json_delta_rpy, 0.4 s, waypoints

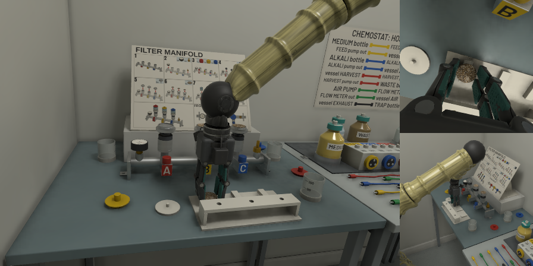R 667 -55 36, 0 0 -100, -31 -95 0, 38. Camera 215 298 362, 79 -54 -29, -54 -84 8

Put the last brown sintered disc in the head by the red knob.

{"arm": {"position": {"x": 0.1, "y": 0.5, "z": 3.8}, "rotation": {"roll": 0.0, "pitch": 0.0, "yaw": -0.5}, "grip": 0.31}}
